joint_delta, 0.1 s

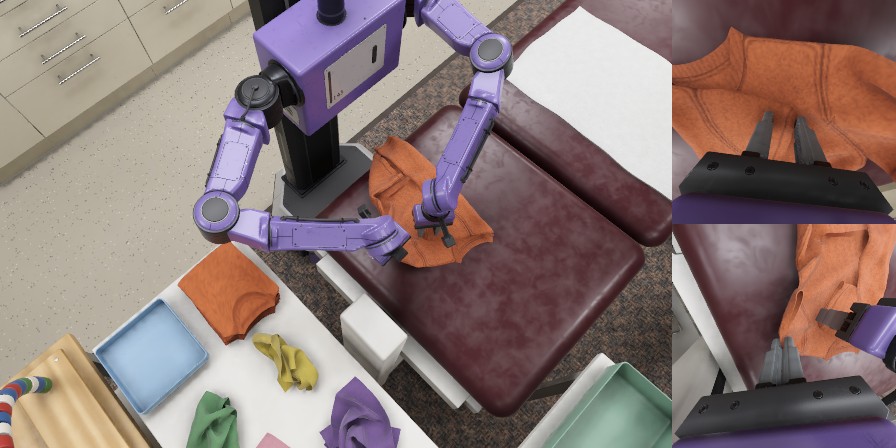R joints 89 62 85 109 -55 -85 69, 481 -202 856, 0 31 -95, -1 95 31, 5. L joints 94 -1 68 73 77 84 11, 488 -78 788, 0 0 -100, -60 -80 0, 32. Torso joints 676. Base. Camera 730 -573 2024, -31 24 -92, 68 73 -4

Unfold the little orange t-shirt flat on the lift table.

R500500500500500500500501 L500503499498501500495492
